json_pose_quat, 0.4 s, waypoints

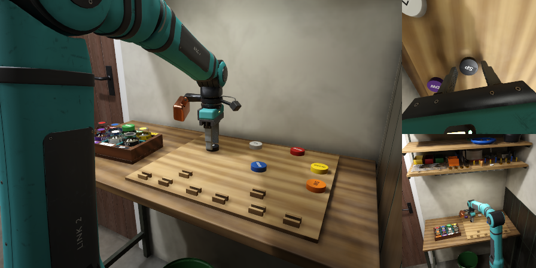R 667 46 33, 0 -1 -100, -99 -11 0, 55. Camera -65 -295 331, 84 44 -31, 46 -89 -2
{"arm": {"position": [0.667, 0.046, 0.033], "rotation": [0.003, 0.743, -0.669, 0.001], "gripper": 0.055}}

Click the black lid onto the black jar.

{"arm": {"position": [0.667, 0.046, 0.025], "rotation": [0.002, 0.743, -0.669, 0.001]}}
